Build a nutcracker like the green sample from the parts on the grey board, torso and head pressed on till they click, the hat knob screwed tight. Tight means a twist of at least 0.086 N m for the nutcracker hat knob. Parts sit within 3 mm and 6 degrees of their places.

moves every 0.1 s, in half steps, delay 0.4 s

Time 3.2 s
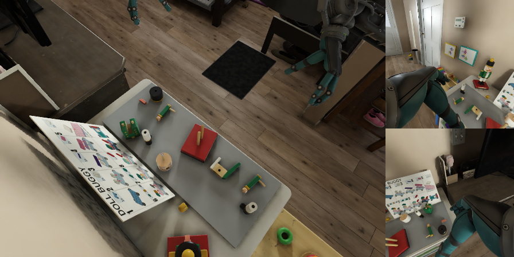C562 R469616423535580452406530483096t515488623i521606624m504606625r487607622e480618529 L580621353442577475462501592096t515512623i521394624m504394625r487393622e681613368

hold
B503500500
B512500500
B524500500
B536500500
B546500500
B555500500
B561499500
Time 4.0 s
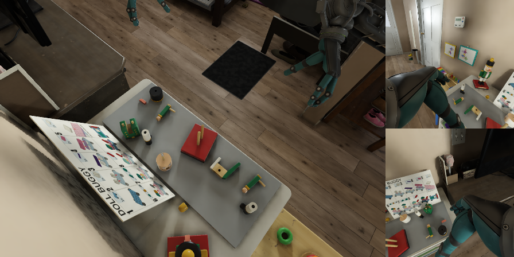C562 R467617422535581452406530483096t515488623i521606624m504606625r487607622e478618527 L578621351442577475462501592096t515512623i521394624m504394625r487393622e680613367

B565499500
B566500500
B566500500
B563500501
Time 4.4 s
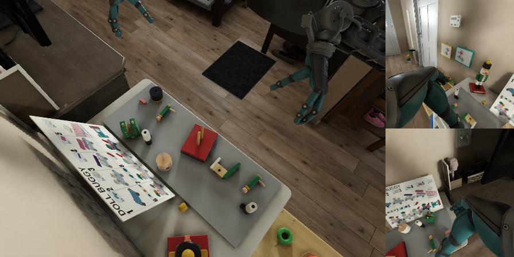C562 R453616406535580452406530483096t515488623i521606624m504606625r487607622e466618514 L564621336442577475462501592096t515512623i521394624m504394625r487393622e668613353

B558500501
B551500500
B542500500
B531500500
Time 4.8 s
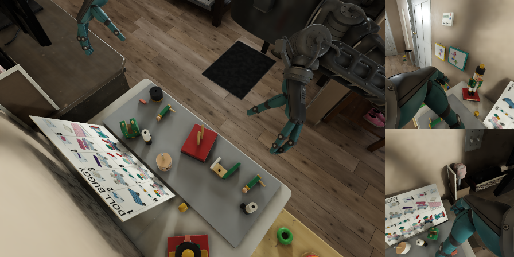C562 R434616385535580452406530482096t515488623i521606624m504606625r487607622e447618493 L545621314442577475462501592096t515512623i521394624m504394625r487393622e649613332

B519499500
B508500500
hold
hold
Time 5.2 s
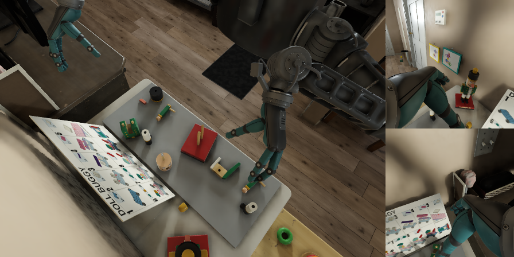C562 R420616369535580452406530482096t515488623i521606624m504606625r487607622e432618476 L531620299442577474462501592096t515512623i521394624m504394625r487393622e634613315

hold
hold
hold
hold
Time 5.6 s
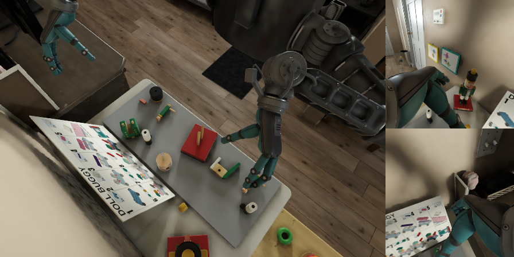C562 R418616367535580452406530482096t515488623i521606624m504606625r487607622e429618472 L530621297442577475461501592096t515512623i521394624m504394625r487393622e631613311

hold
hold
hold
Li501500500r500508501
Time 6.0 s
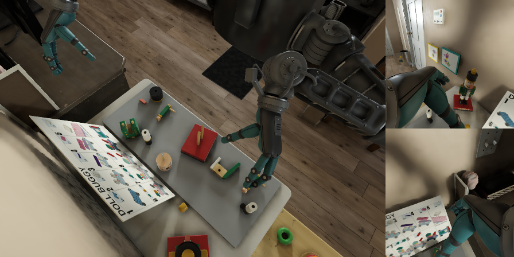C562 R418616367535580452406530482096t515488623i521606624m504606625r487607622e429618472 L529621297442577475461501592096t515512623i521394624m504394625r487393622e631613312

Li502500500m501500500r500538496
Lm502500500r502562471
Li502500500r502552451
Lr503524452
hold
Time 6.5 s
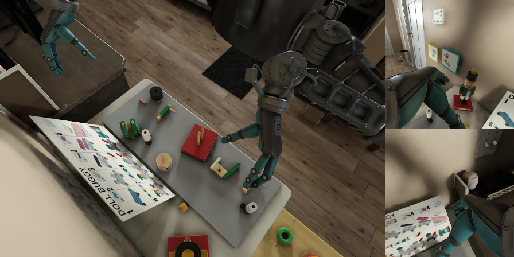C562 R418616367535580452406530482096t515488623i521606624m504606625r487607622e429618472 L529621297442577475461501592096t515512623i521394624m504394625r487395622e631613312

hold
hold
L485506513t500489501i500515501m500512500
L466514528t500488501r500500499
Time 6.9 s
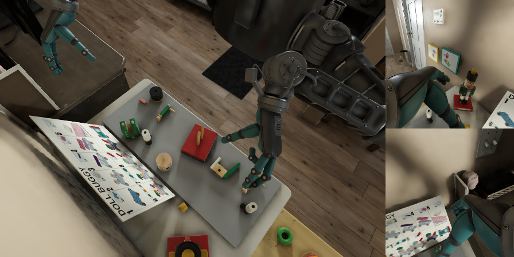C562 R418616367535580452406530482096t515488623i521606624m504606625r487607622e429618472 L529621297442577475461501592096t515512623i524395624m506394625r490460576e631613312

L449524538503500493500t500487501i500512500m500512500
L438530543504502485500t500488500i500511500m500512500e405502479
L427534549505504479500t500487500i500512500m500512500e394480481
Re500498503 L422538552506504477500t500488500i500512500m500512500e391456491
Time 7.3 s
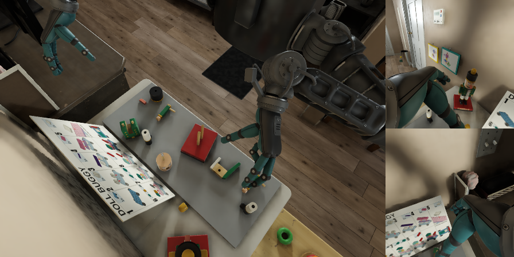C562 R418616367535580452406530482096t515488623i521606624m504606625r487607622e429618472 L528621298442577475462501592096t515509624i524399625m506397625r490459567e629613311

L420542553506504477500t500489500i500505500m500511500e391446501
L421544555506504477500t500497500i500504500m500505500e395440510
L421544555507504478500t500498500m500504500e397434520
L420546553507504478500t500501500i500501500m500501500e397438530
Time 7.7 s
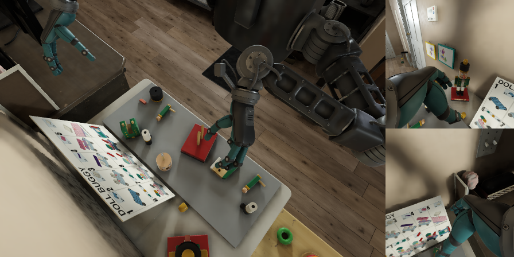C562 R418616367535581452406530482096t515488623i521606624m504606625r487607622e429618472 L516627307449583477463502593061t515492624i524418626m506414625r490459566e611613307

L422548552508504480500t500491499i499505499m500505499r500500499e397444540
L422550552508504480500t500497500i500501500m501501500r500501500e401446550
L423550551508504480500t500491499i500505499m500505499r500500499e397458559
L423552551508504480500t500502500i500498500m500499500r500500501e402486559
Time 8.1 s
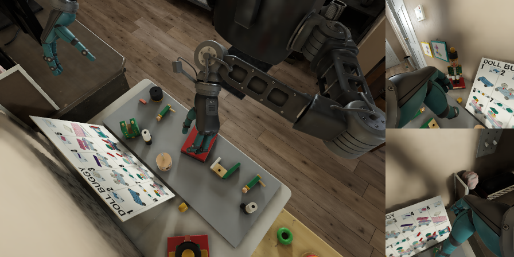C562 R418616367535581452406530482096t515488623i521606624m504606625r487607622e429618472 L499637319463591482466505594045t515484625i524425626m506424625r490459566e587600309

L424556548507504478500e405518556
L428560548508506477500e409536558
L435556543510506479500e421548555
L445550533506504481500e434564549
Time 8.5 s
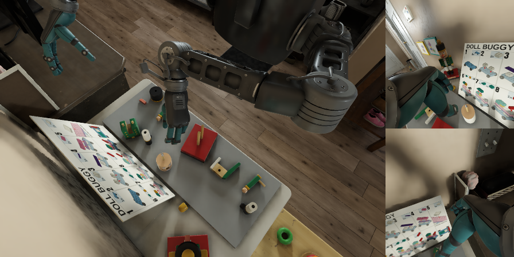C562 R418616367535581452406530482096t515488623i521606624m504606625r487607622e429618472 L483648330478597488469505595036t515478624i524428625m506427625r490460565e565589320

L459544526505504487500e454566535
L470540521504502492500e469558526
L479534512e483546517
L489528508e491538509
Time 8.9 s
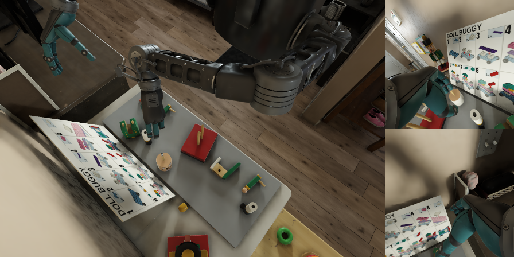C562 R418616367535581452406530482096t515488623i521606624m504606625r487607622e429618472 L468660340494600494473504596040t515480624i523426625m506426625r490460566e546596332

L493516505e493526505
hold
hold
hold
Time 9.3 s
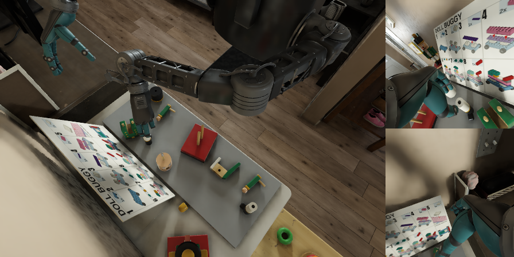C562 R418616367535581452406530482096t515488623i521606624m504606625r487607622e429618472 L462669344502600497474503597040t515481624i523426625m506426625r490460566e538608339

hold
L499512498500502500500
L499526498500504500500
L500534497500504500500e503528498
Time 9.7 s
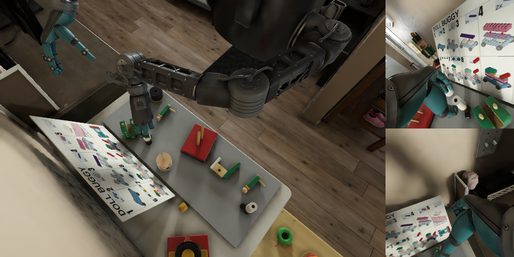C562 R418616367535580452406530482096t515488623i521606624m504606625r487607622e429618473 L461671345501600497475503597040t515481624i523426625m506426625r490460566e538611339

Re500506497 L500536497e505536497
L499532498e503528500
L500526500
L500516500
L500516500
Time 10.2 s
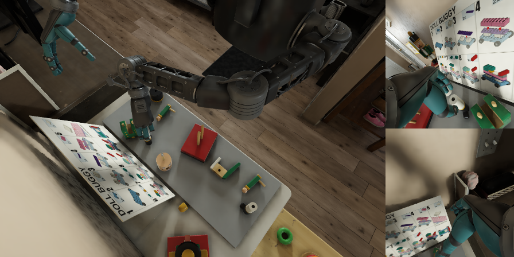C562 R418616367535580452406530482096t515488623i521606624m504606625r487607622e429617473 L461675345501600497477503597040t515481624i523426625m506426625r490460566e538614339

L500508500
hold
hold
Lt500495500i500504500m500504500
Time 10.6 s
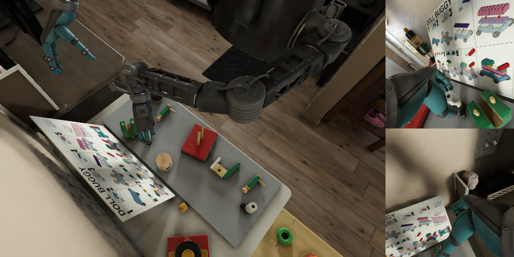C562 R418616367535580452406530482096t515488623i521606624m504606625r487607622e429618472 L461681345501600497477503597040t515481624i523426625m506426625r490460566e538619339

hold
Li500504500m500504500
Lt500497500i500504500m500504500
Lt500497500i500504500m500504500
Lt500497500i500504500m500504500
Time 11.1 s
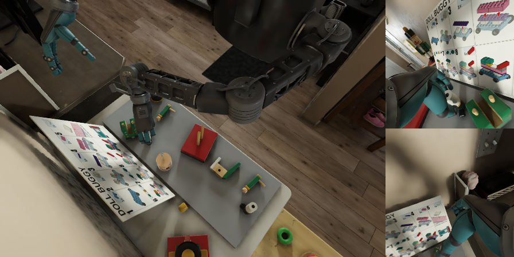C562 R418616367535580452406530482096t515488623i521606624m504606625r487607622e429618472 L461682345501600497477503597038t515480624i523426625m506427625r490460566e538619339

Lt500497500i500504500m500504500
Lt500496500i500504500m500504500
Lt500499500i500504500m500499500
Lt500501500i500502500m500499500
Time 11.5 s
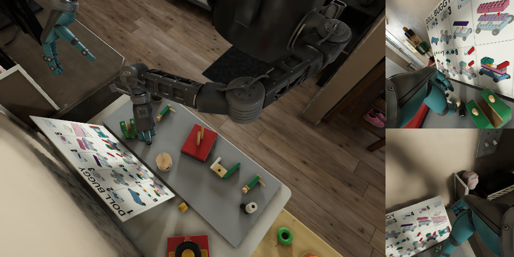C562 R418616367535580452406530482096t515488623i521606624m504606625r487607622e429618472 L461682345501600497477503597027t515475624i523432625m506433625r490460566e538619339

Lt500492498i500502499m500504498r500500499
Lt501485496i499505498m500508498r500500497
Lt501490498i499503499m500505499
Lt501489498i499505499m500505499r500500497
